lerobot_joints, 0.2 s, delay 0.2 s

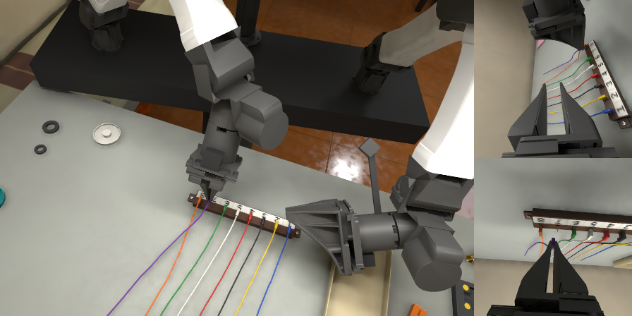R joints 48 30 104 26 121 55, 388 -16 50, 58 -11 -80, 21 98 1, 4. L joints 1 36 113 4 19 69, 438 118 125, 13 -95 -30, -67 13 -73, 20. Camera 675 -2 601, -56 4 -83, -10 99 11
{"right_j1.pos": 48.4, "right_j2.pos": 29.9, "right_j3.pos": 103.8, "right_j4.pos": 25.5, "right_j5.pos": 120.8, "right_j6.pos": 54.7, "right_grip.pos": 6, "left_j1.pos": 1.2, "left_j2.pos": 36.2, "left_j3.pos": 112.6, "left_j4.pos": 4.3, "left_j5.pos": 19.4, "left_j6.pos": 68.8, "left_grip.pos": 27}

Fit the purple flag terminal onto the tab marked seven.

{"right_j1.pos": 48.5, "right_j2.pos": 30.6, "right_j3.pos": 103.0, "right_j4.pos": 25.8, "right_j5.pos": 120.8, "right_j6.pos": 54.7, "right_grip.pos": 0, "left_j1.pos": 1.2, "left_j2.pos": 36.2, "left_j3.pos": 112.6, "left_j4.pos": 4.3, "left_j5.pos": 19.4, "left_j6.pos": 68.8, "left_grip.pos": 27}
